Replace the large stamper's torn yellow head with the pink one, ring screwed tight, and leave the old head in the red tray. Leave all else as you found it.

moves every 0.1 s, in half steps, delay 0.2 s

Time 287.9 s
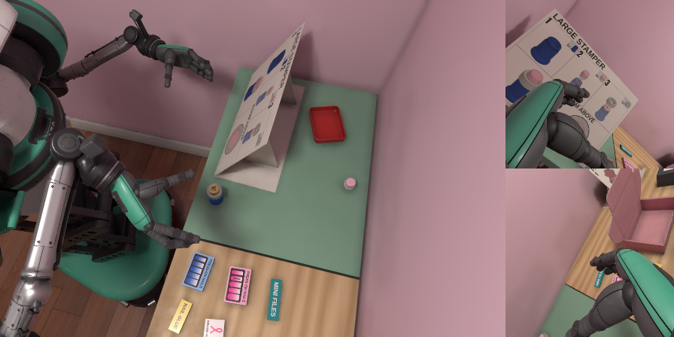C562 R472647306587544522508531405096t515488623i521606624m504606625r487607622l472604602e411641243 L457683414532510406405501468096t515512623i521394624m504394625r487393622l472396602e341711435

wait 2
Li501500500r500511501l500502501
Li502500500m501500500r500542494l502524507
Li502500500m502500500r502563467l506554496
Lr503550448l507561468
Ll505538455
Ll501510466
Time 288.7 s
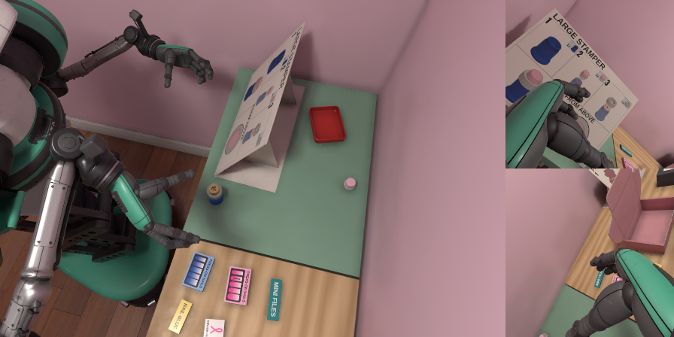C562 R472647306587544522508531405096t515488623i521606624m504606625r487607622l472604602e411641243 L457683414532510406405501468096t515512623i523395624m506394625r489457590l477451597e341711435

Ll500499484
Lr500500498l500498495
Lr500499496l501500497
Ri501500500r500489501l500498501
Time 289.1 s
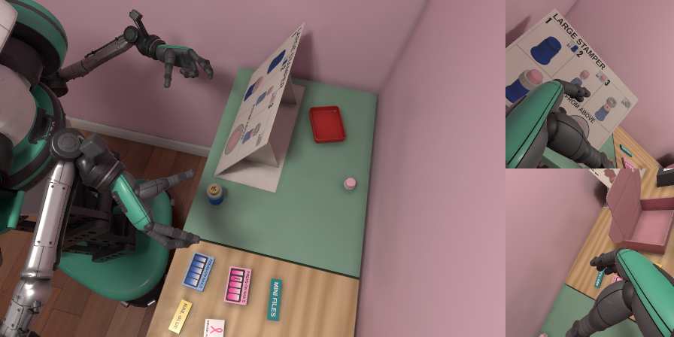C562 R472647306587544522508531405096t515488623i521606624m504606625r487607622l472604602e411641243 L457683414532510406405501468096t515512623i523394624m506394625r490460570l479461561e341711435

Ri502500500m501500500r500458494l502476507 Lr500500498l500500499
Ri502500500m502500500r502437467l506446496 Lr500500499
Rm502500500r503450448l507439468
Rl505462455
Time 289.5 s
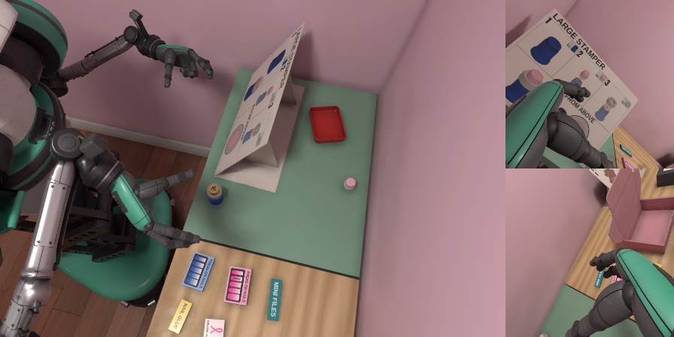C562 R472647306587544522508531405096t515488623i523605624m505606625r488562613l474576609e411641243 L457683414532510406405501468096t515512623i523394624m506394625r490460567l479461560e341711435

Rl501489465
Rl500500486
Rr500501495l501500495
R500494500l501501497 L500494500
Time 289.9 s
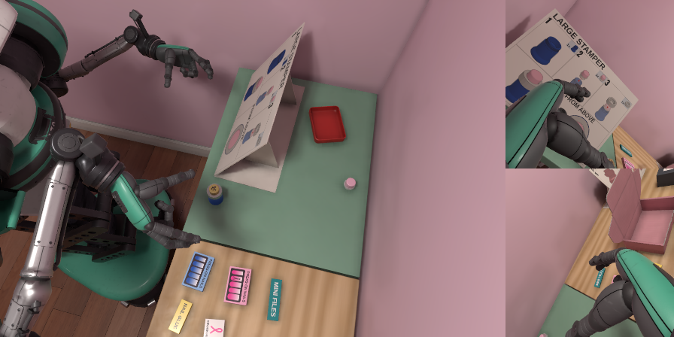C562 R472647306587544522508531405096t515488623i523606624m506606625r490539571l478538563e411641243 L457683414532510406405501468096t515512623i523394624m506394625r490460566l479461560e341711435

R498482501r500500498l501500498e496482500 L498482501e498482505
R496466500r500500499l500501499e491468499 L498466501e495466509
R496452500499500498500e490460502 L497452499499500498500e496452510
R497446499e493462505 L497448499e497452514
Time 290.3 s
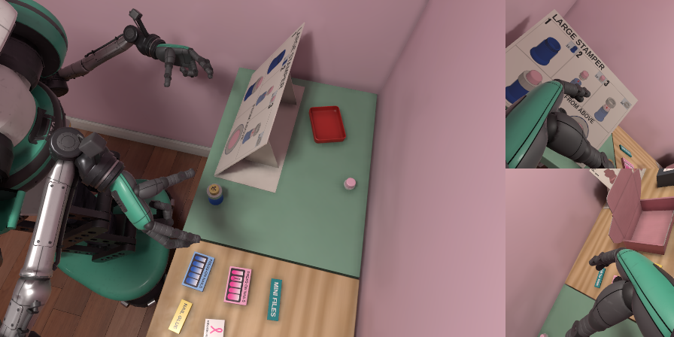C562 R472644306587544522508531405096t515488623i523606624m506606625r490540567l479538560e410638243 L457680414532510406405501468096t515512623i523394624m506394625r490460566l479461560e341708436

R500446500e495462504 L500448500e499454513
R500456500e495464504 L500456500e499456509
R501460502e493464503 L500460500e498458505
R500460500e493464503 L500460500e500458504
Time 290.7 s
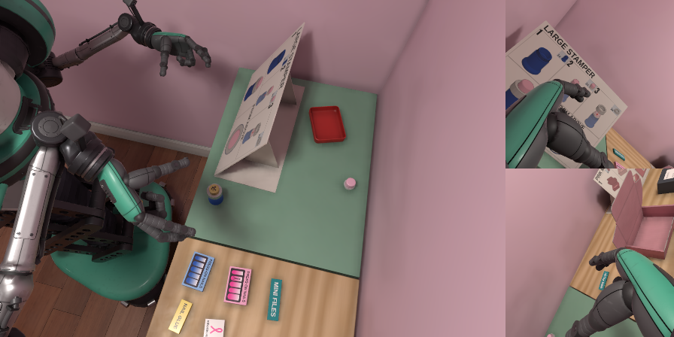C562 R471633306587544522508531405096t515488623i523606624m506606625r490540566l479539560e409630244 L457669413532510406405502468096t515512623i523394624m506394625r490460566l479461560e341698439

R500460500e494464502 L500460500e500458504
R500462500e494466502 L500460500e500456504
R502462499e494464502 L500462500e498456505
R502462499e494464502 L500462500e498456505
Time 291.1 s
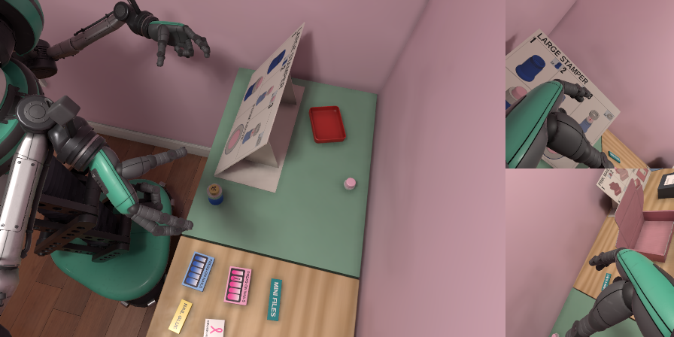C562 R472625306587544522508531405096t515488623i523606624m506606625r490540566l479539560e408622245 L457660413532510406405502468096t515512623i523394624m506394625r490460566l479461560e341689440

R502462499e494466502 L500462500e498456505
R501464502e494466502 L500464500501500502500e497456503
R501474502e494470501 L500474500e496456500
R500488500501500502500e496486502 Le496472500
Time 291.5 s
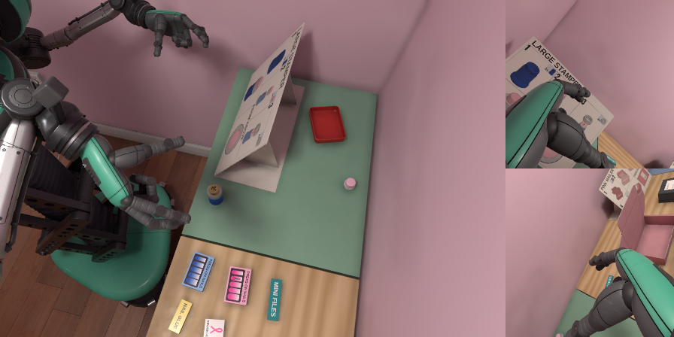C562 R472616306587544522508531405096t515488623i523606624m506606625r490540566l479539560e407615245 L457652413532510406405502468096t515512623i523394624m506394625r490460566l479461560e340680441

hold
L503502501
hold
hold
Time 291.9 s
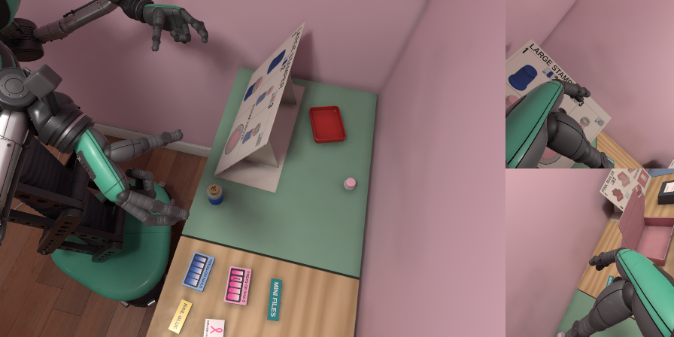C562 R472615306587545522508531405096t515488623i523606624m506606625r490540566l479539560e406613245 L457650413532510406405501468096t515512623i523394624m506394625r490460566l479461560e340677440

R500498500 L496498495504506500500t500498500i500505501m500502500
L492498491512514502500t500493501i500510501m500507500
L487500486516524502500t500488501i501514501m500512500
L487500484520528502500t500486501i501512500m500512500
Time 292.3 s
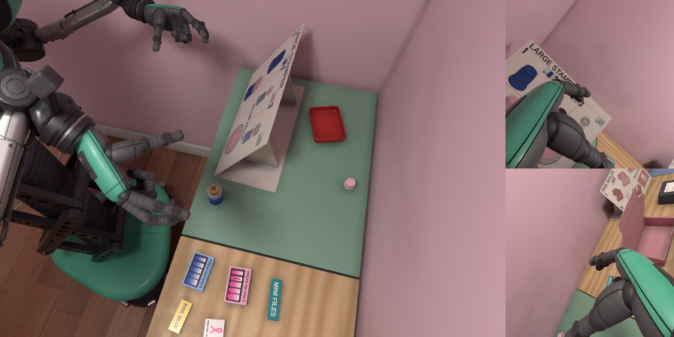C562 R472614306587545522508531405096t515488623i523606624m506606625r490540566l479539560e407613245 L457650413529512405404502471096t515511623i523398625m506395625r490460566l479461560e341676443

L486500482522530501500t500488500i500510500m500512500
L485500480524532501500t500496500i500504500m500505500
L482500479524532501500t500496500i500503500m500505500
L482498479524532501500t500496500i500501500m500501500
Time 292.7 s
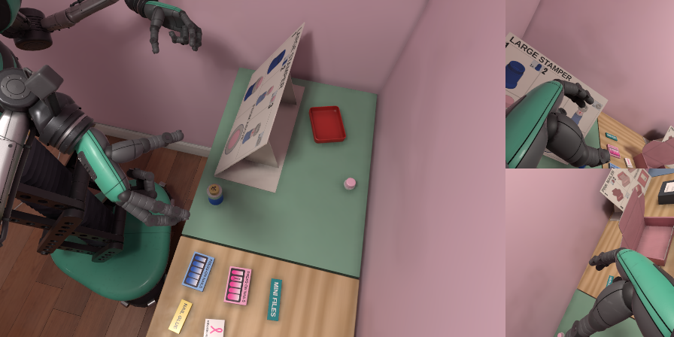C562 R472614306587545522508531405096t515488623i523606624m506606625r490540566l479539560e407613245 L453651409507529404400503494067t515495624i524414626m506411625r490460566l479461560e347672452

L484500478523532499500t500490500i500503500m500503500r500500498l500500498
L485500480523532499500t500499500i500501500m500501500r500500499l501500500
L484500478523530497500i500499500m500502500
L484500478522530495500i500499500r500500501l500500501
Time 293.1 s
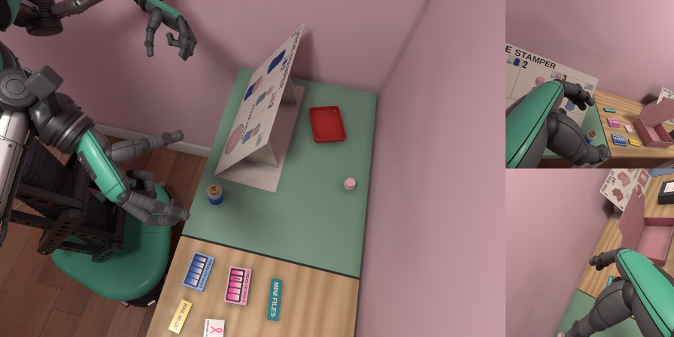C562 R472614306587545522508531405096t515488623i523606624m506606625r490540566l479539560e407613245 L448652405485545412402502518059t515488624i524416626m506413625r490460565l479461559e355668460

L482500479521532493500
L482500479522532491500
L482500477521530489500
L482500477519530490500
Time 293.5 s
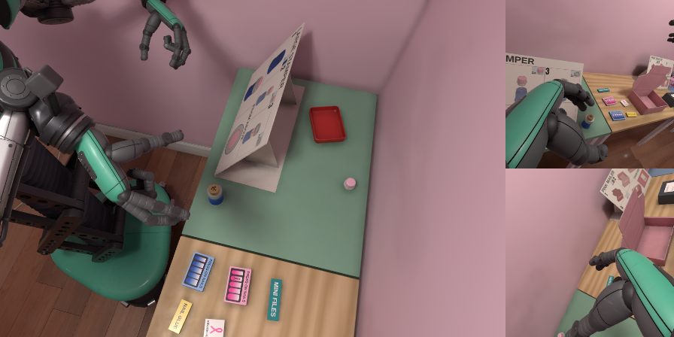C562 R472614306587545522508531405096t515488623i523606624m506606625r490540566l479539560e407613245 L445653401471557423407502537062t515492624i524415626m506414625r490460566l479461560e363663465

L482500477519532490500
L483500475519532488500
L481500476521530487500
L482502477519530488500
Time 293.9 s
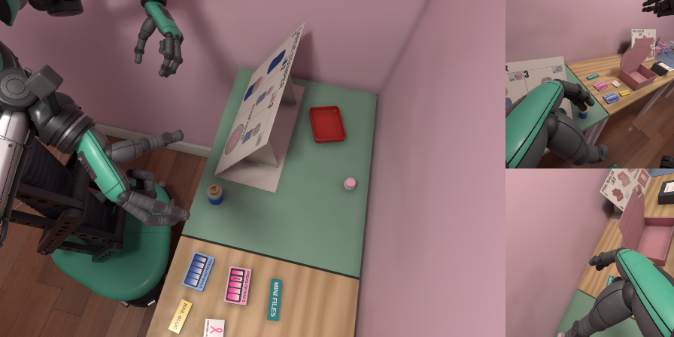C562 R472614306587545522508531405096t515488623i523606624m506606625r490540566l479539560e407613245 L441654397460570441418502557062t515492624i524415626m506414625r490460566l479461560e371659467

L484500483515526489500
L487500486509518492500
L492500492507510495500
hold
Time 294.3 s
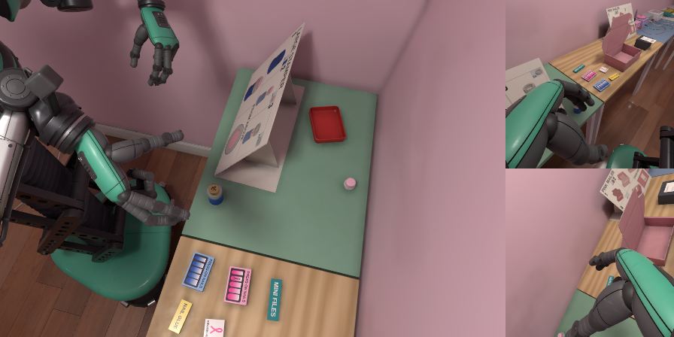C562 R472614306587545522508531405096t515488623i523606624m506606625r490540566l479539560e407613245 L437654394456580458431500573062t515492624i524415626m506414625r490460566l479461560e378657466

L500498500
hold
hold
B501502493
B503505482
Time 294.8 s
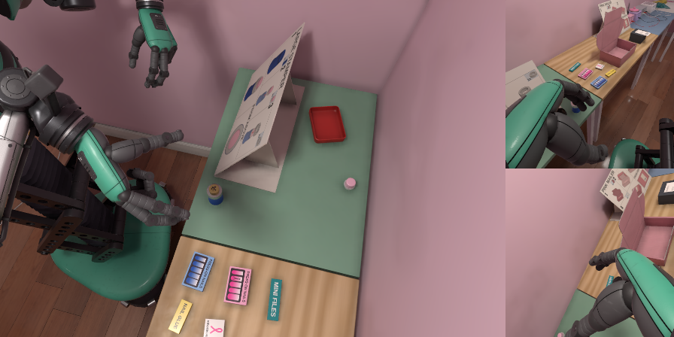C562 R472614306587545522508531405096t515488623i523606624m506606625r490540566l479539560e407613245 L437654393456581461433500575062t515492624i524415626m506414625r490460566l479461560e379657466

B506509469
B508512457
B510515446
B512517437
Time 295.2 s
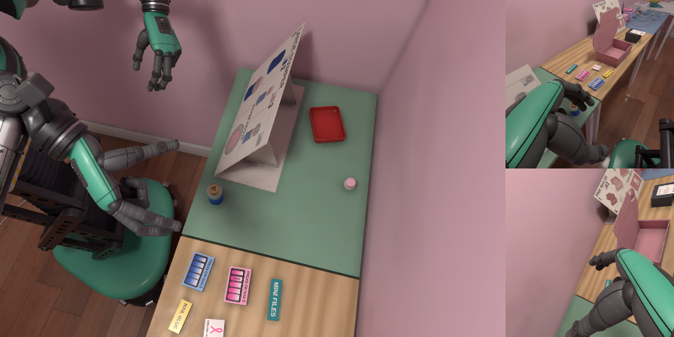C562 R469614300588545515500531405096t515488623i523606624m506606625r490540566l479539560e399613245 L441654389453581465440500580062t515492624i524415626m506414625r490460566l479461560e389657467

B513519429
B514520423
B515521420
B515522420
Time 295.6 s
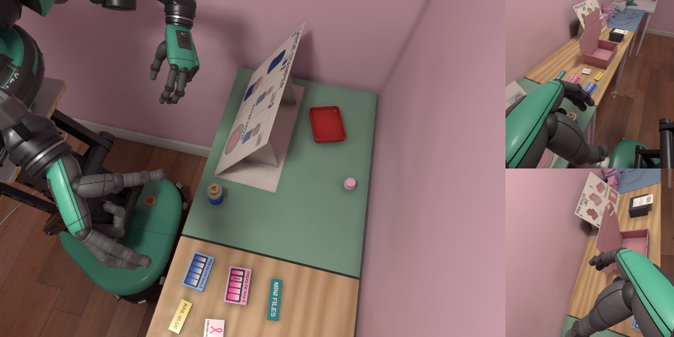C562 R461614286589545497481531407096t515488623i523606624m506606625r490540566l479539560e381613246 L451654379447581475457500590062t515492624i524415626m506414625r490460566l479461560e416657466

B515521423
B514520427
B512518433
R499500498 B510516441
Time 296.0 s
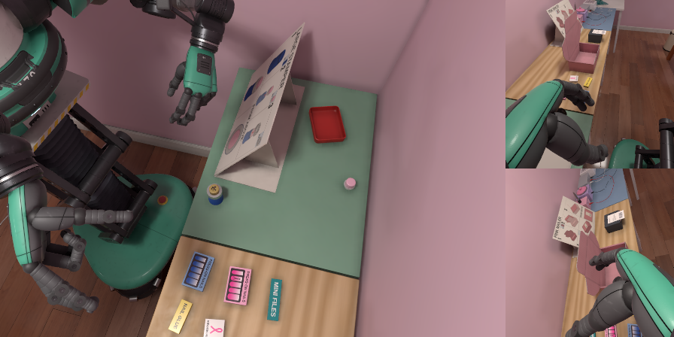C562 R447614272586545475459531414096t515488623i523606624m506606625r490540566l479539560e362613251 L461655365442581489480500598062t515492624i524415626m506414625r490460566l479461560e445657458

B509513452
B507510464
B504506477
B502503489
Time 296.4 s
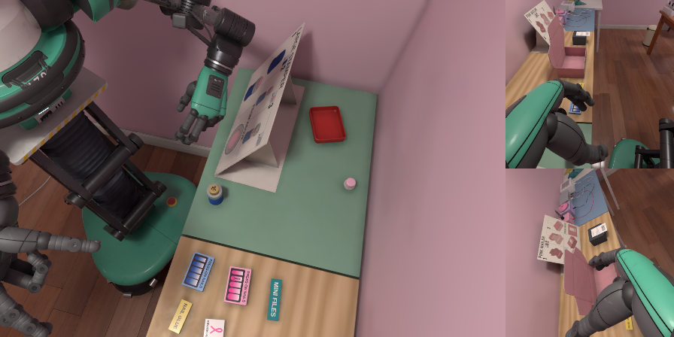C562 R439614266582545465449531420096t515488623i523606624m506606625r490540566l479539560e350613257 L464654357442581496492500600062t515492624i524415626m506414625r490460566l479461560e462657450

B500507489
B499518478
L502500504498500501500 B498531462
B498540450
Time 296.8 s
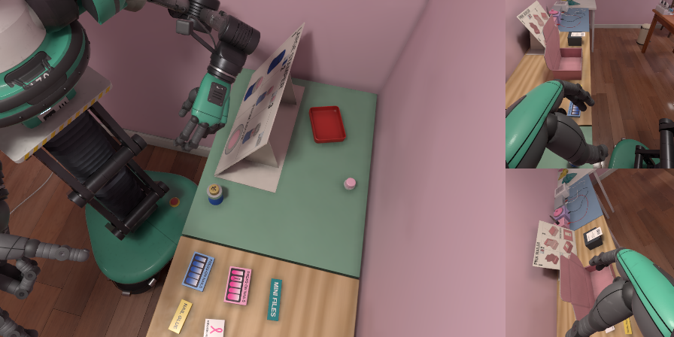C562 R435615264581545461445532423096t515488623i523606624m506606625r490540566l479539560e347613262 L464654354442581499497499600062t515492624i524415626m506414625r490460566l479461560e468657449

B499545443
B499545443
B499541448
B499532458
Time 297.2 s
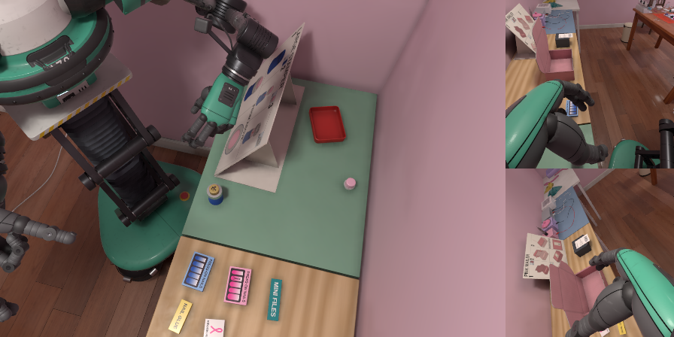C562 R429614274573545449434531432096t515488623i523606624m506606625r490540566l479539560e339613282 L471654357441581507512501599062t515492624i524415626m506414625r490460566l479461560e488657448

B499521472
hold
hold
hold
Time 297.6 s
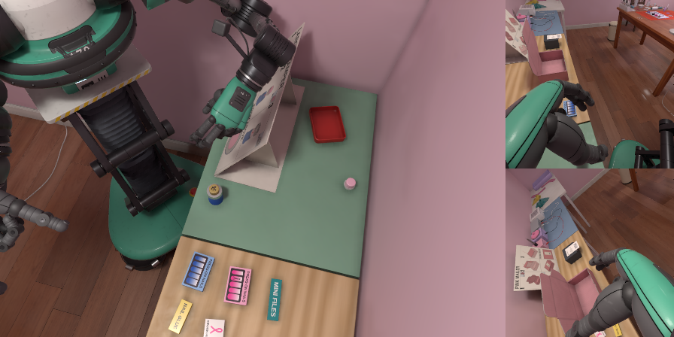C562 R425614277569545443428531438096t515488623i523606624m506606625r490540566l479539560e337613294 L474655357442581512521500598062t515492624i524415626m506414625r490460566l479461560e499657447

hold
hold
hold
hold
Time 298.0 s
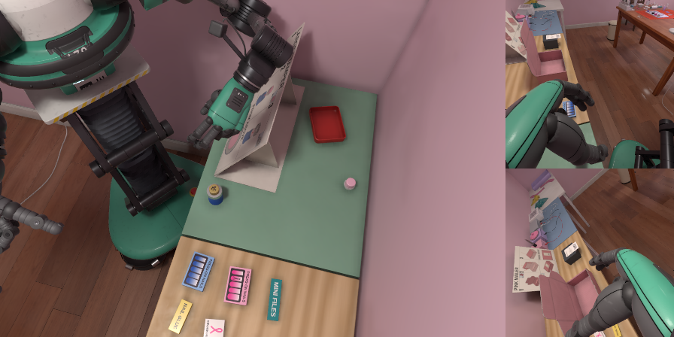C562 R424614276569545443428531438096t515488623i523606624m506606625r490540566l479539560e337613294 L473655356442581512521500598062t515492624i524415626m506414625r490460566l479461560e499657447

hold
hold
R508506494500496500500t500504501i500493501m500496500e498496501 L503512501497504499500t500496500i500503500m501504500
R524514490503488501500t500509501i500488501m500491500e490488502 L509528505496508500500t500495500i500505500m501505500
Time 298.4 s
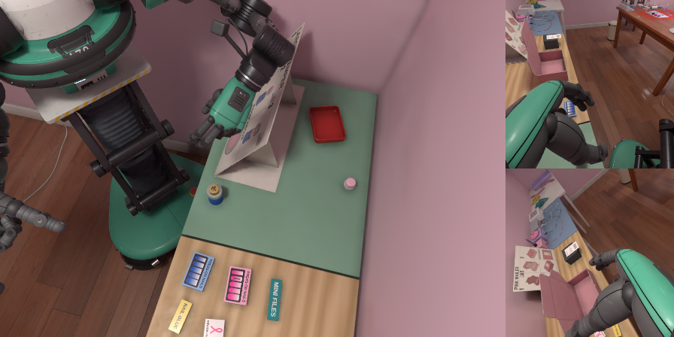C562 R424614276569545443428531438096t515488623i523605624m506606625r490540566l479539560e337613294 L474655356443581512521500598062t515492624i524415626m506415625r490460566l479461560e499657447

R542526482503478501500t500511501i501486501m500488500 L517554508492512497500t500495500m500505500
R559538475505470502500t500513500i501488500m500488500 L522574506488516492500i500501500m500502500
R570546470505464502500t500512500i500496500m500488500 L524588494485516485500t500490499i500504499m500505499r500500498l500500498
R576550470505462502500t500505500i500496500m500495500 L523590482482512477500t500499500i500501500m500501500r499500500l501500500
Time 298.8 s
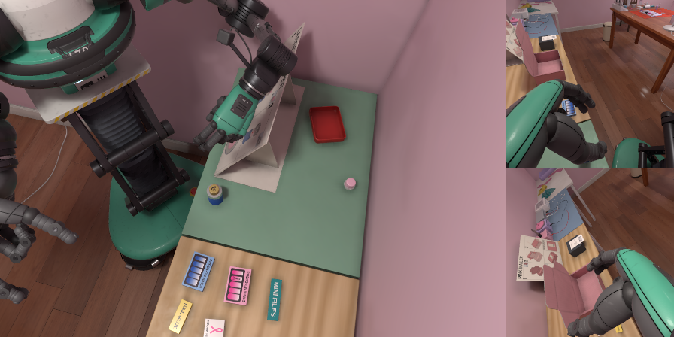C562 R435621273577547457439532427073t515502624i524588626m506592625r490540566l479539560e336613294 L477667357447584512531506595052t515486624i524419626m506420625r490460566l479461560e496660449

R576554474504460500500t500504500m500495500 L513580475483504470500
R575556483502460499500t500506500i500497500m500499500r500500499l500500499 L502566473485498465500r500500501l500500501
R572560496500460500500t500502500i500499500m500498500r500500499 L490554476490492461500
R570566507499460498500t500504500i500498500m500497500 L481548480494490461500
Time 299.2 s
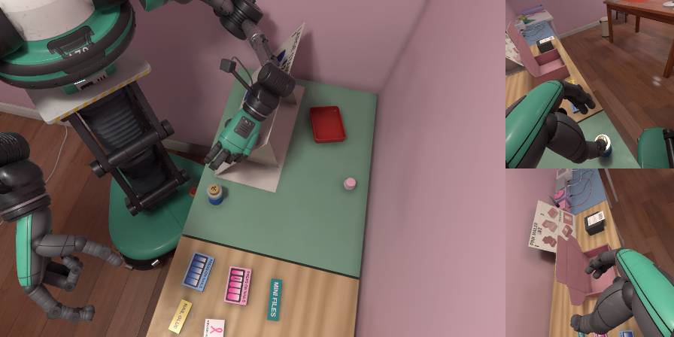C562 R449631269584549478458534415063t515508624i524586626m506586625r490540566l479539560e338617293 L480682353463593505535509593050t515485624i524420626m506421625r490460566l479461560e492663451

R569570519498460496500t500498500i500499500m500499500r500500501 L476544484496490460500
R568572528496462495500i500500499r500500501l500500501 L475546487497490462500
R565574540493462494500i500501500 L478558490498492470500
R562578550492462492500t500499500 L484566494498494479500
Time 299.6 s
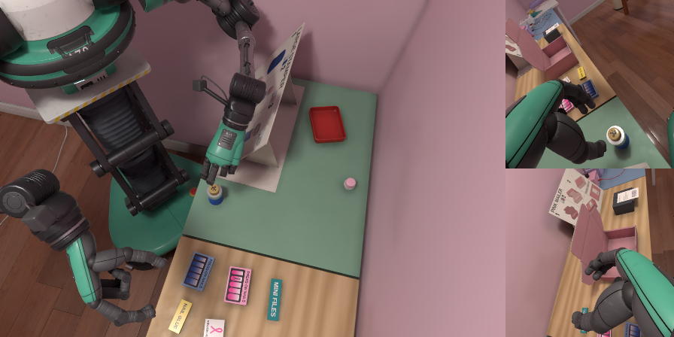C562 R466647274588547504487532406061t515509624i524585625m506585625r490540566l479539560e342623293 L477694348493600501530502596050t515486624i524420626m506421625r490460566l478461560e490664452

R558578554492462492500 L492558497
R553576553492464492500 L497540499498498496500
R544574553491464495500 L500520500
R536574550491462495500
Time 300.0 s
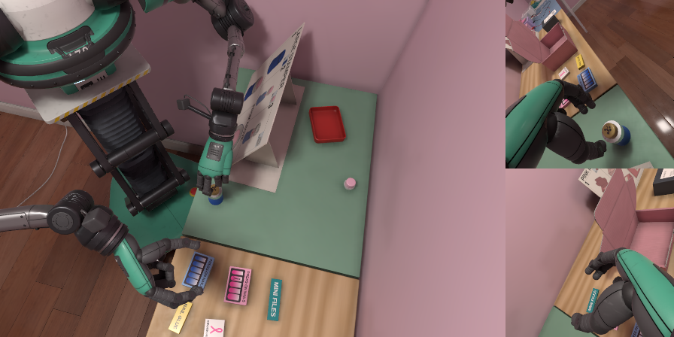C562 R476661284587544523511528405062t515508624i524586626m506585625r490540566l479539560e348631294 L476704348500600500528500596050t515486624i524420626m506421625r490460566l478461560e486667453

R527572547490462498500
R522568547488462498500
R515564546489462500500
R510562544488462503500
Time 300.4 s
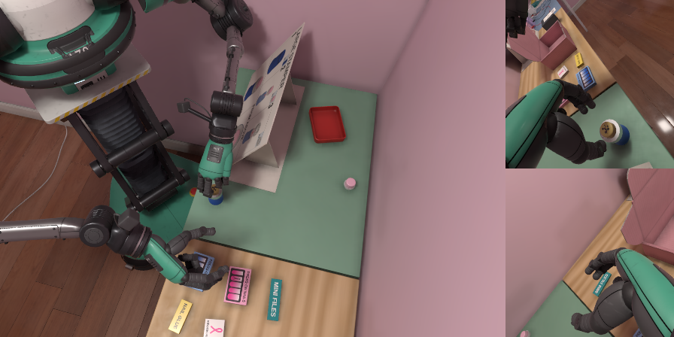C562 R483678296577545545540520411062t515508624i524586626m506585625r490540566l479539560e352636295 L476705348500600500527500596050t515486624i524420626m506421625r490460566l478461560e486667454

R504560540488464503500
R501558539488464503500
R499556538488464503500
R498552536486464504500
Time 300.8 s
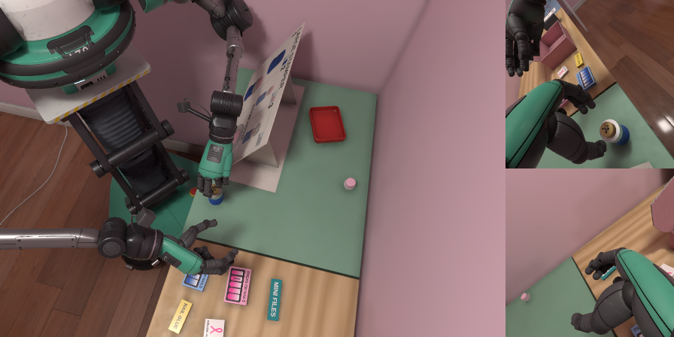C562 R484691305562551560562514423062t515508624i524586626m506585625r490540566l479539560e359633294 L476705348500600500527500596050t515486624i524420626m506421625r490460566l478461560e486667454

R495550535488464503500
R494548533490462502500
R493546529489462500500
R492542527491462499500
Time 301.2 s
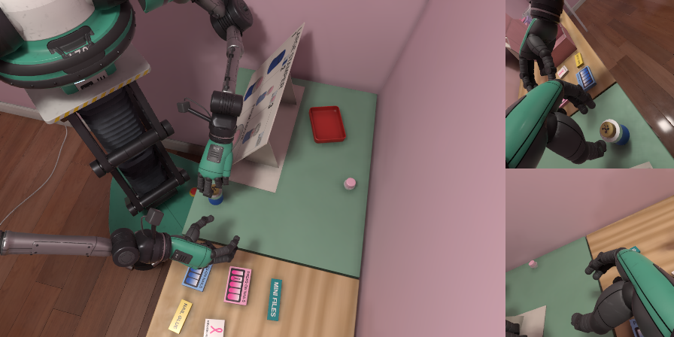C562 R482700312546556569579510439062t515508624i524586626m506585625r490540566l479539560e371625294 L476705348500600500527500596050t515486624i524420626m506421625r490460566l478461560e486667454

R490538528493462499500
R491534525495462498500
R490530522496462495500
R490528522498462494500
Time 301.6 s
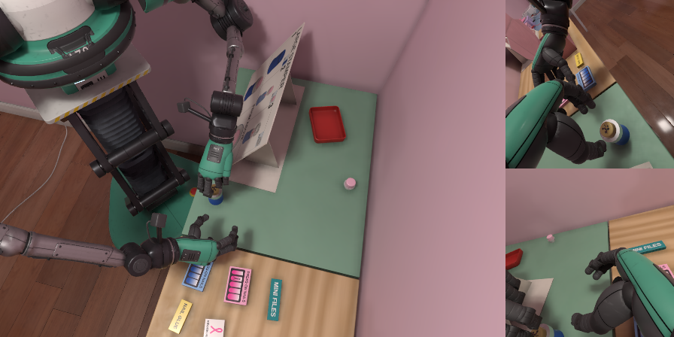C562 R480709318527560576593506462062t515508624i524586626m506585625r490540566l479539560e383624297 L476705348500600500528500596050t515486624i524420626m506421625r490460566l478461560e486667454

R489530524498462494500
R490532533498464494500
R492540547500472496500
R496546558501482497500
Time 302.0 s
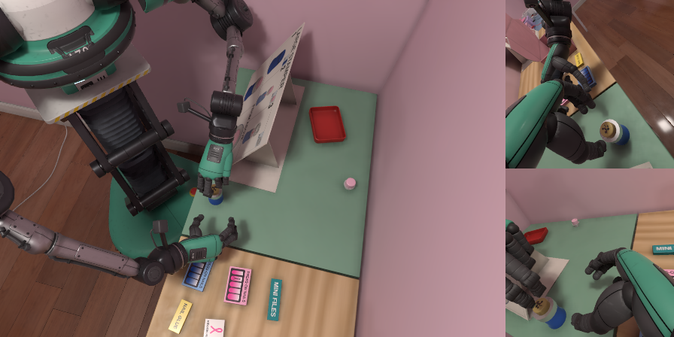C562 R476716325506560580600501492062t515508624i524586626m506585625r490540566l479539560e392629302 L476705348500600500528500596050t515486624i524420626m506421625r490460566l478461560e486667454

R498540551
R499526533
R500512515
hold
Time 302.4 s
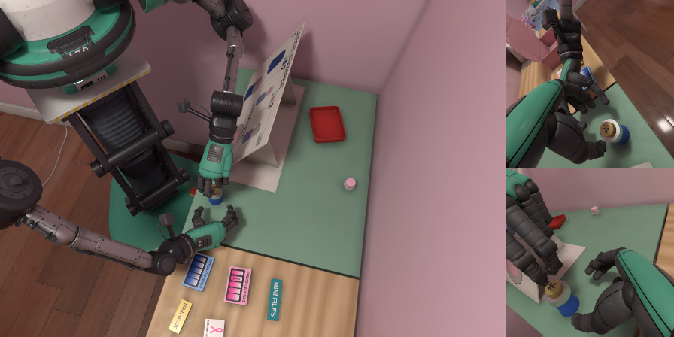C562 R476724334502560580600500497062t515508624i524586626m506585625r490540566l479539560e395636307 L476705348500600500528500596050t515486624i524420626m506421625r490460566l478461560e486667454

hold
hold
Le513490499
Le539466501
Le558446499
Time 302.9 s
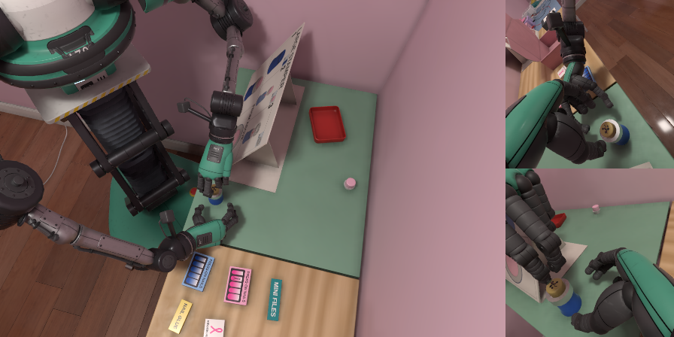C562 R476724334502560580600500497062t515508624i524586626m506585625r490540566l479539560e395636307 L476705348500600500527500596050t515486624i524420626m506421625r490460566l478461560e487666454

L501500502e561438496
Le554440494
Le548442490
L498500501e542444486
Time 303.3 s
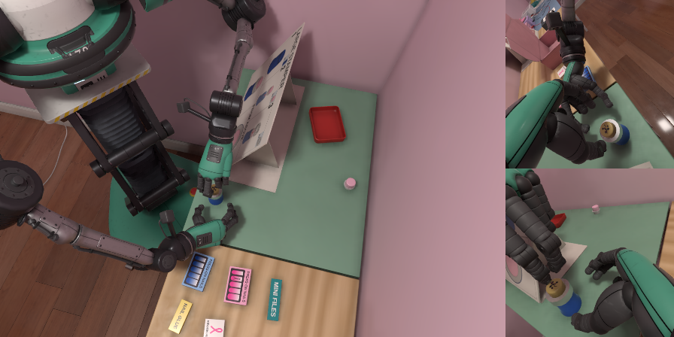C562 R476724334502560580600500497062t515508624i524586626m506585625r490540566l479539560e395636307 L476705348500600500528500596050t515486624i524420626m506421625r490460566l478461560e499654453

L498500501501500502500e535448485
Le531452485
Le528454484
L501500502500500500500e524456485
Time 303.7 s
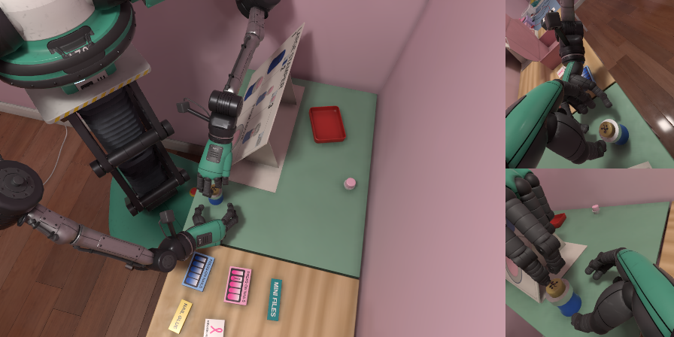C562 R476724334502560580600500497062t515508624i524586626m506585625r490540566l479539560e395636307 L476705348500600500527500596050t515486624i524420626m506421625r490460566l478461560e507643450

Le522458484
Le519460483
Le518460481
Le516460480
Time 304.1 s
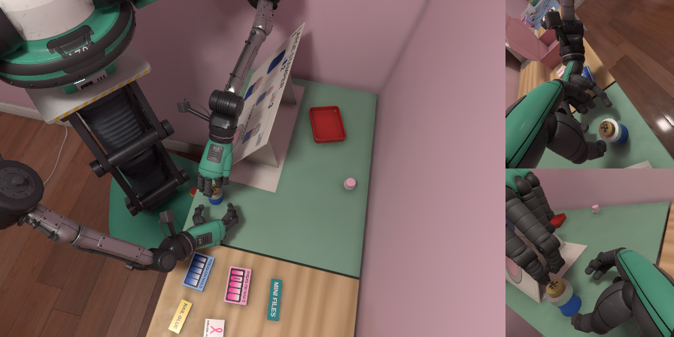C562 R476724334502560580600500497062t515508624i524586626m506585625r490540566l479539560e395637307 L476705348500600500527500596050t515486624i524420626m506421625r490460566l478461560e511635447

Le514462481
Le513462479
Le512460477
L498500501e511458476
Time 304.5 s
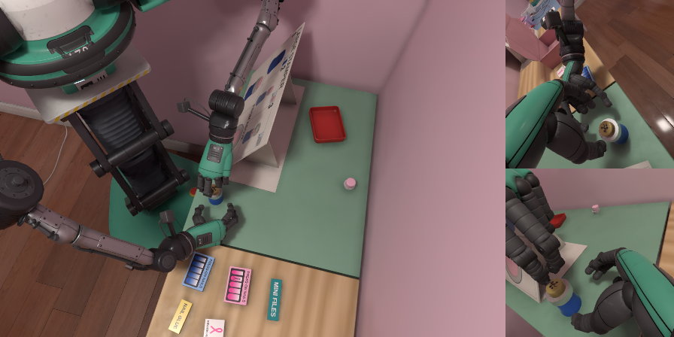C562 R476724334502560580600500497062t515508624i524586626m506585625r490540566l479539560e395636307 L476705348500600500527500596050t515486624i524420626m506421625r490460566l478461560e514627443

L499500503e507468482
L501500502
hold
hold
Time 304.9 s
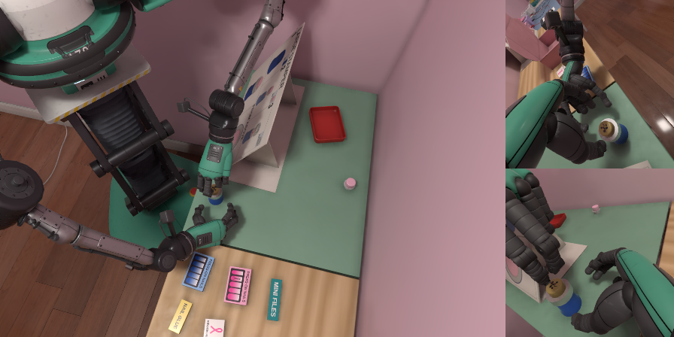C562 R476724334502560580600500497062t515508624i524586626m506585625r490540566l479539560e395636307 L476705348500600499527501596050t515486624i524420626m506421625r490460566l478461560e516620440

hold
R498504505t500504500i500496500m500496500 L499506498
R495510515500498500500t500507500i500497500m500497500r500500499l500500499 L501512497
R495518528t500502500i500499500m500498500 L501518497
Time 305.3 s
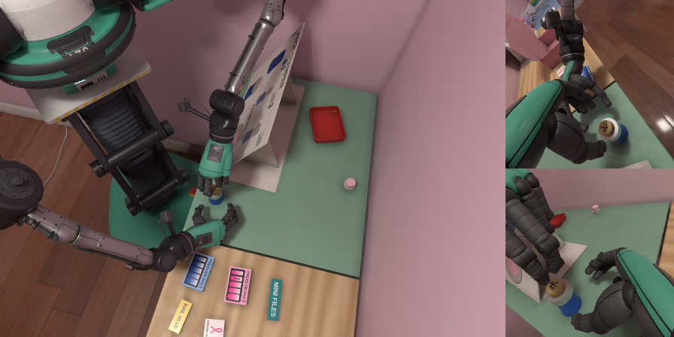C562 R476724334502560580600500497061t515509624i524585626m506585625r490540566l479539560e395637307 L476706348500600500527500596050t515486624i524420626m506421625r490460566l478461560e516621439

R494524537t500504500i500498500m500498500 L500520496
R496524536t500499500m500499500 L500520496
R498522531l501500501 L500520496
R499518524497500499500 L501518497
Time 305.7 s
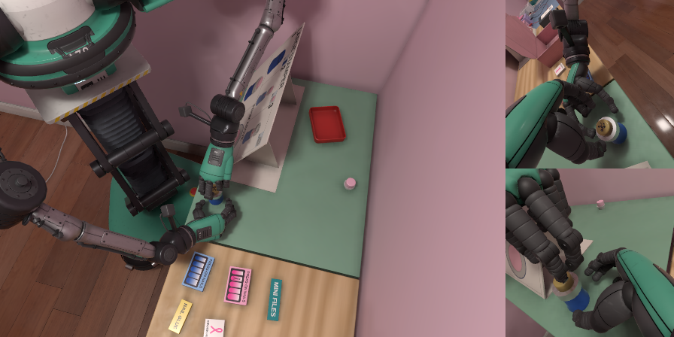C562 R475729341502560580600500498053t515513624i524582626m506581625r490540566l478539559e395640308 L476710347500600500528500596050t515486624i524420626m506421625r490460566l478461560e516623438

R499512518 L501516497
R499506509 L501508497
hold
hold
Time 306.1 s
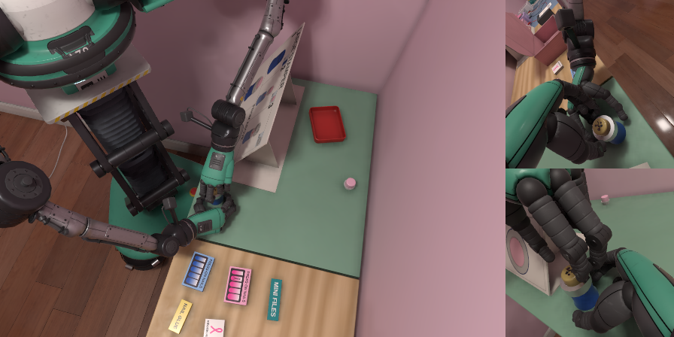C562 R475731345502561580600500498054t515512624i524581626m506581625r490540566l479539560e395642310 L476713346500600500528500596050t515486624i524420626m506421625r490460566l478461560e516624436

Rt500503500i500497500m500497500
Rt500508500i500492500m500491500
Rt500512500i500488500m500488500
Rt500511500i500487500m500488500
Rt500510500i500494500m500495500
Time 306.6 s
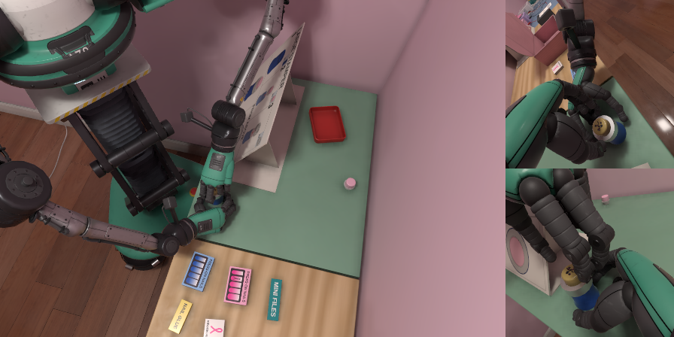C562 R475732345502561580600500498044t515517624i524576626m506576625r490540566l479539560e395642310 L476713346500600500528500596050t515486624i524420626m506421625r490460566l478461560e516624436

Rt500504499i499497499m500498499
Rt501517495i498491497m500493496r500500498l500500498
Rt502528490i498485495m500487494r500500497l500500497
R501500502t503532489i498484495m500486494
